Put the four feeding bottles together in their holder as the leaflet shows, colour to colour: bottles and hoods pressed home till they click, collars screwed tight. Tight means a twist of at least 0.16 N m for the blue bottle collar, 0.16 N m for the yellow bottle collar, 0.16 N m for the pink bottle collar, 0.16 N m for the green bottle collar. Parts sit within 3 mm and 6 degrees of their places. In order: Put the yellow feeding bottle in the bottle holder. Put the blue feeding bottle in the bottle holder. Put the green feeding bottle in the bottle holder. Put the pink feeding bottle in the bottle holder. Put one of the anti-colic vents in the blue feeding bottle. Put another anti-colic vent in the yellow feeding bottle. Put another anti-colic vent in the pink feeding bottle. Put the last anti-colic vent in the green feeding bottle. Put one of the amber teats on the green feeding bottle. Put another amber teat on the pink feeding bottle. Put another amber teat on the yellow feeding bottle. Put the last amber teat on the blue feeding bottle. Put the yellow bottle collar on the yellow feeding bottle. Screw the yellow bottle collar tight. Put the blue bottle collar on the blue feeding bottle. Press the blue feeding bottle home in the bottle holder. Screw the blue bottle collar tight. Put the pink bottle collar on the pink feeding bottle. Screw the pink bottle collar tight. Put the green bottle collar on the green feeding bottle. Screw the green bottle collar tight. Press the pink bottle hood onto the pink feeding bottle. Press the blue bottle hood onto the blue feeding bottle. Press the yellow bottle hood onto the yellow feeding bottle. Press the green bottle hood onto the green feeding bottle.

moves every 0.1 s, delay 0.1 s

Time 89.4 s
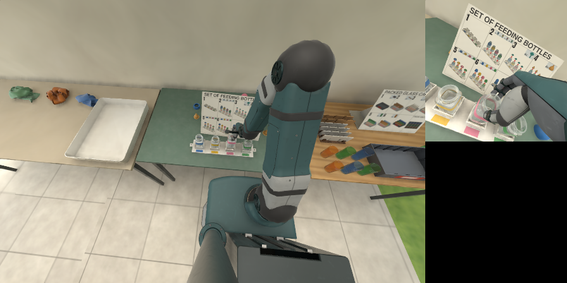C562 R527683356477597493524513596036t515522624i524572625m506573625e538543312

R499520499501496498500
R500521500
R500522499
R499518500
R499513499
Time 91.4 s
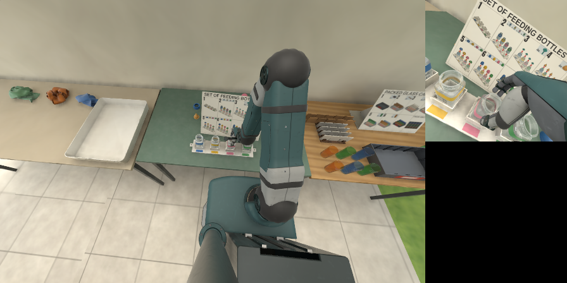C562 R527694356481598493517510598058t515511624i524584625m506584625e537552322

R500497500
R503487502t500501500
R509476505500502499500t500506500i500494500m500494500
R525471511501506499500t500512500i500488500m500488500
R541472518501509499500t500512500i500488500m500488500
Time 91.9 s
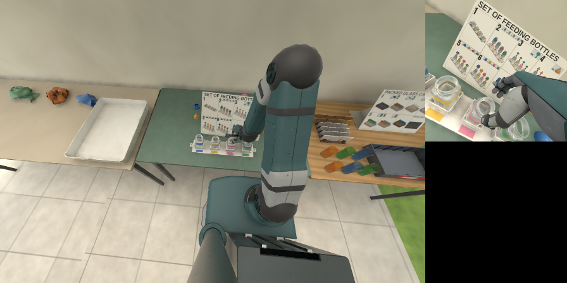C562 R530687357481598493519510598049t515514624i524578625m506579626e538548317

R554479524500512498500t500509500i500495500m500494500
R561486527500512498500t500503500i500496500m500496500
R565492528501512497500t500499500i500501500m500499500
R567496528501511497500t500505499i499497500m500495499
R567498528501510497500t499500500i500501501m500499500
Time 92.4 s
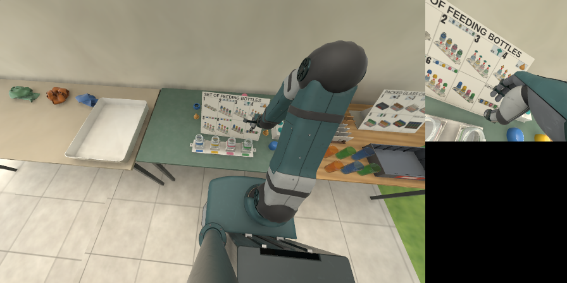C562 R559678371484599498539508592030t515524624i524569625m506569626e551543311

R566499530501509497500t500507499i499496500m500496499
R564501533501507497500t500499500i500499500m500502500
R562502536501505496500t500499500m500502500
R560503540501504496500
R556504544501503497500
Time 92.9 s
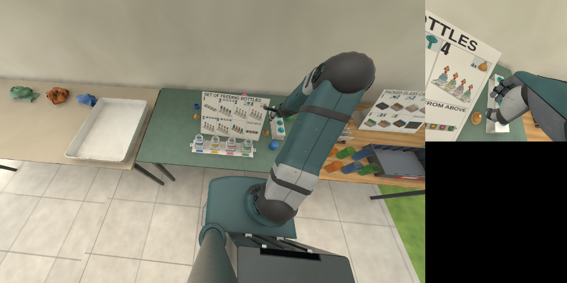C562 R591678389489599501551505586026t515526624i524567625m506568625e565550316

R550507549501501497500
R545510553501499497500
R538514558501498497500
R530519559502497497500
R520526551502497497500
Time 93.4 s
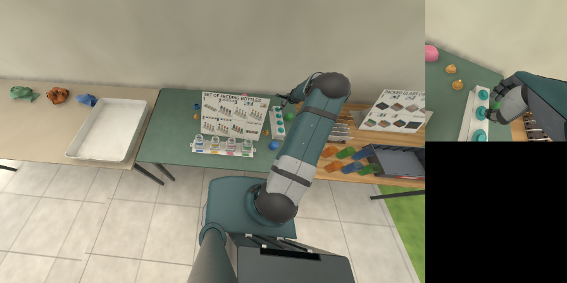C562 R614683417493600501552503586027t515526624i524567625m506568625e575570328

R512532540502497498500
R505533524
R501529510501499499500
R500518503
hold
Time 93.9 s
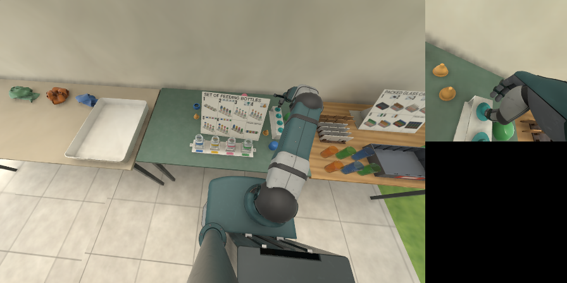C562 R619697431495600502549501587027t515526624i524567625m506568625e579596336

hold
hold
R500506497
R500511494
R500514494
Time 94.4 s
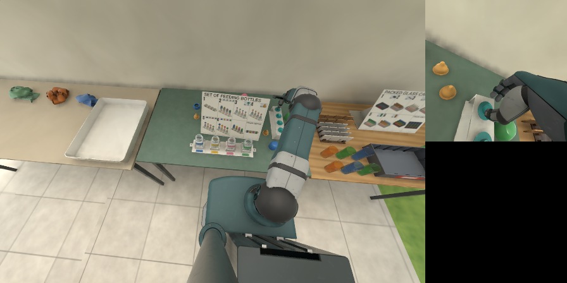C562 R619700431496600502549500587027t515526624i524567625m506568625e579597337

R500512497t500504500i500495500m500495500
R500508499
Ri500495500m500495500
R500501500t500503500i500495500m500495500
Rt500503500i500495500m500495500
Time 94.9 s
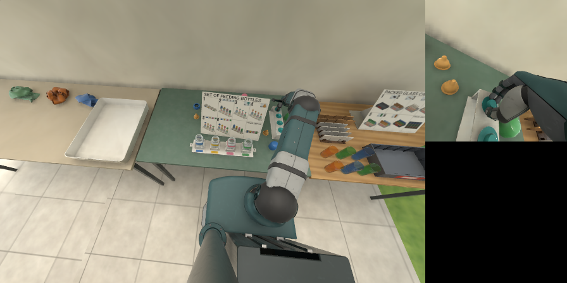C562 R619704430496600502549500587018t515529624i524562626m506563625e579600337

Rt500498500i500494500m500495500
Rt500502499i500499499m500499499
Rt501507498i499498498m500499498
Rt501512497i499498498m500498498
Ri499496499
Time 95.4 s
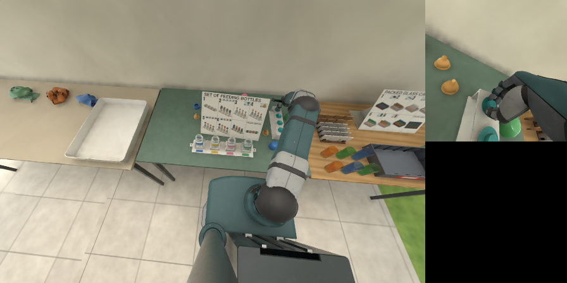C562 R619704430496600502549500587015t515530624i524559625m506560625e579600337

Rt500506499i500497499
R500497500t500505499m500497499
R500486500
R500472500
R499455500
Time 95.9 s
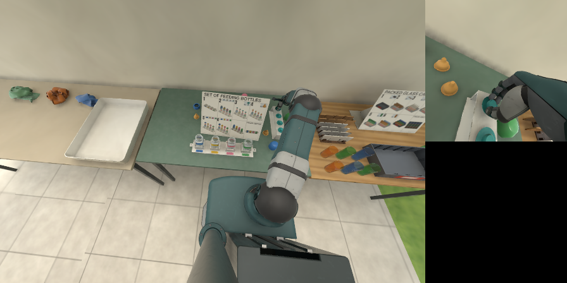C562 R619700429496600502549500587014t515531624i524559625m506561625e579598336

R497442500
R491434501500499500500
R483434501500498500500t501508498
R472438502499496500500t501509498i499496499m500496499
R462444502499495500500
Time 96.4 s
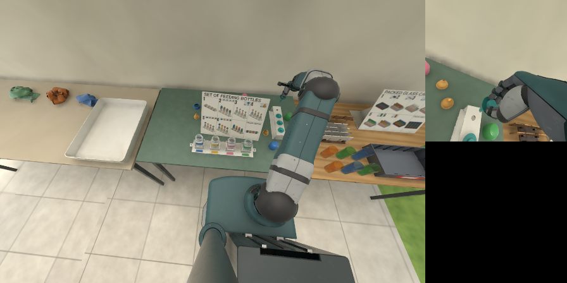C562 R615672430496600503547499588014t515531624i524559625m506561625e575576331

R453450501499493500500t501509498i499495499m500495498
R446457500499492500500
R440466498499491501500
R435472497500491501500
R433478493500490500500
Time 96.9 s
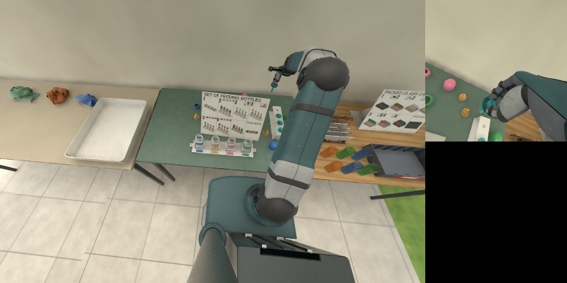C562 R587646429496600502534500594014t515531624i524559625m507560625e562558324

R432483490499489500500
R431487487499489500500
R431491484500489501500
R431494481500489501500
R432496478499489500500
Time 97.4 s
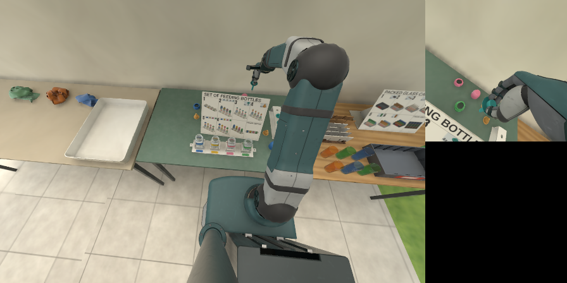C562 R553639422495600502515499599014t515531624i524559625m507560625e549546315

R433499474499488500500
R434501471499488500500
R435502467500488501500
R437504464500488501500
R440506461499488500500
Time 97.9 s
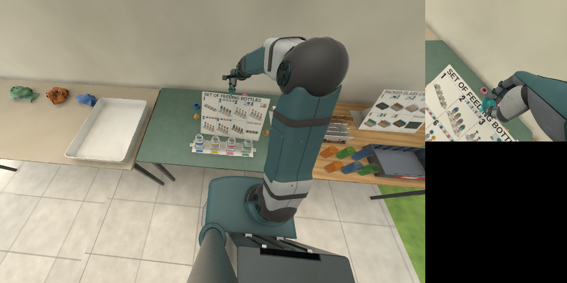C562 R520638407495600500494499600014t515531624i524559625m507560625e538539305

R441507458499487500500
R444510456499487500500
R447513453499487501500
R450519451500488501500
R454524450500488501500
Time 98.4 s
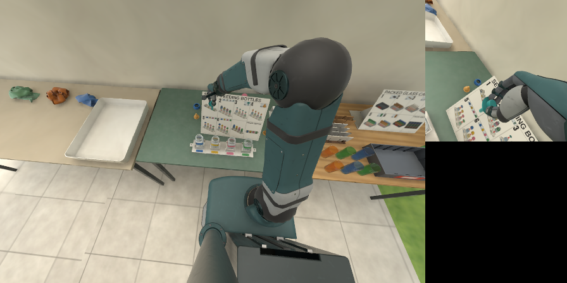C562 R493643384496600499472500596014t515531624i524559625m507560625e531535295

R460533451499488500500
R466542455499489500500
R475550465500492500500t502510497
R483552477500495501500
R491544488
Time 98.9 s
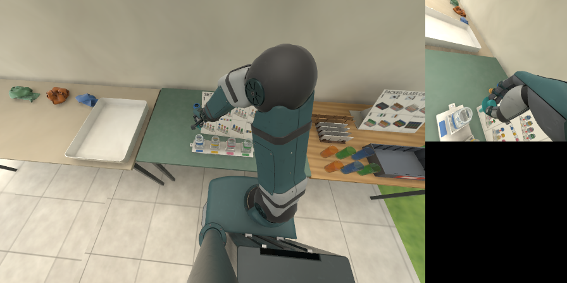C562 R478664363496600498455500589013t516531624i524559625m507560625e522537297

R496532494500499500500
R498517497t501508498i499496499m499496499
Rt501506498m499497499
R500500500500500500500
hold
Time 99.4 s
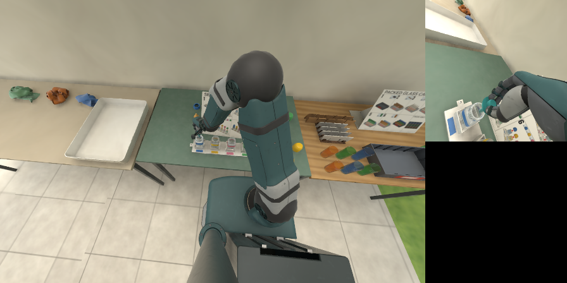C562 R476675360496600498453500588014t516531624i524560626m506561625e515544305

R500501500i499496499
R499507500
R498513500501499501500
R498517500502499501500
R498519499
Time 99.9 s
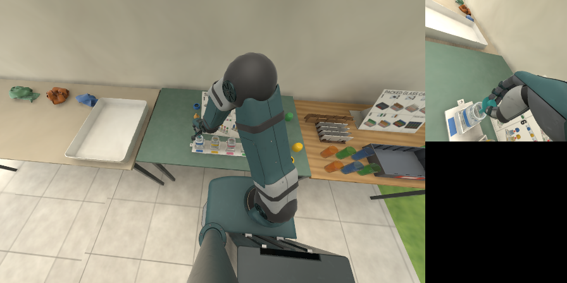C562 R475679361495600499453499588014t516531624i524560626m506560625e514546307

R499521499
R500521499501500500500
R500518500
R500512500t500505499i499497499m500498499
R500505500500500500500t500502500i500499500m500499500
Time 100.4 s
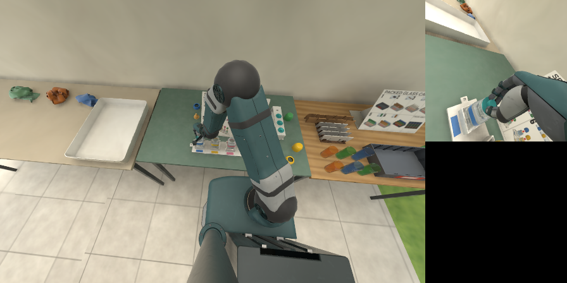C562 R475689360495600500452498588014t516531624i524560626m506560625e510553313

R500500500t500499500i500501500m500501500
R500499500t500497500i500503500m500504500
R500499500t500495500i500505500m500505500
hold
Rt500499500i500506500m500504500
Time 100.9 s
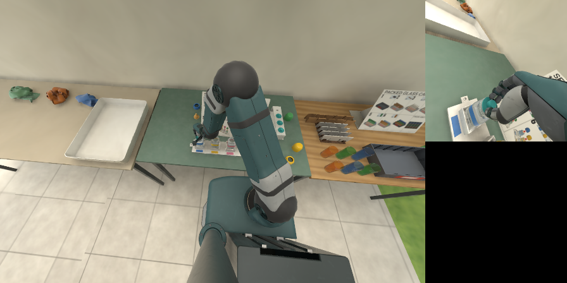C562 R475689360495600500452498588022t516527624i524564626m506565625e509554314

hold
hold
R506486504500502500500t499500500
R513474508500503500500i500500499
R520473511500505500500m501500500
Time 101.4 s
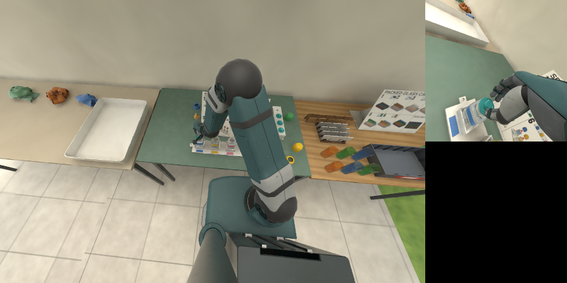C562 R477686361495600500454497589027t515526624i524568626m506568625e511552313

R522480512500506500500
R515489509
R506496504
hold
hold
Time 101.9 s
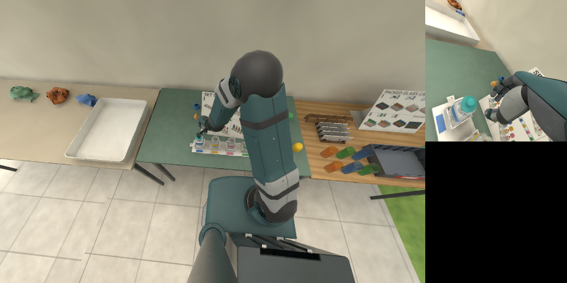C562 R483678365495600500459497591027t515526624i524568625m507568625e517546309

hold
B501500505
B504500514
B507500526
R499500500 B509500536
B512500546
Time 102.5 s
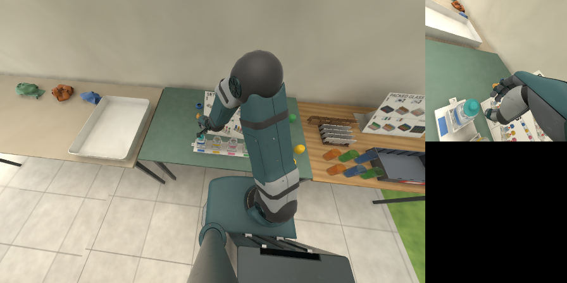C562 R483678366495600501459497591027t515526624i524568625m507568625e517546309

B514501555
B516501563
R499500500 B517501568
B519501573
B520502578
